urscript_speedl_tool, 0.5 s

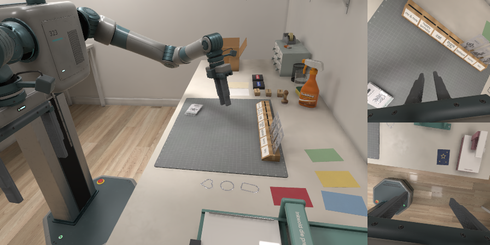R -328 323 402, 0 100 0, -22 0 -98, 128. L 151 463 987, 19 96 -18, 45 -25 -86, 28. Base. Camera 564, -4 49 87, 100 7 0

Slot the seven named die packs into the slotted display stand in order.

speedl(in_tool([0.000, 0.000, 0.000, 0.00, 0.00, 0.00]), a=5) # right
rq_move(0) # right
speedl(in_tool([-0.021, -0.241, -0.004, 0.09, -0.79, -0.95]), a=5) # left
rq_move(199) # left
set_base([0.000, 0.000, 0.000])
